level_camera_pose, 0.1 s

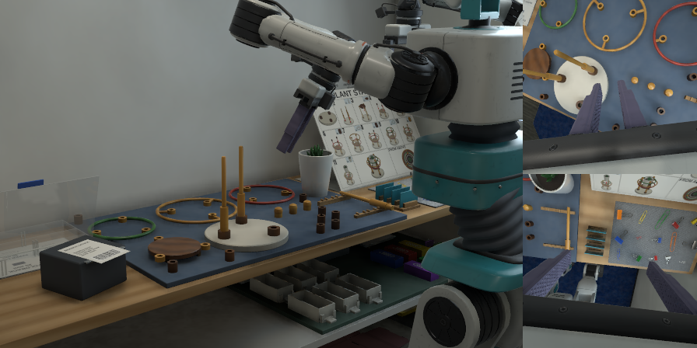R 378 248 1894, 0 100 0, 78 0 63, 128. L 58 352 1647, -46 89 1, 36 17 92, 27. Base. Camera 552, 0 25 97, 100 0 0
R595562724500600500578500563128 L515588662454589501536517592027 B500500500

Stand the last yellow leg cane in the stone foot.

L522592669466594499545517588027
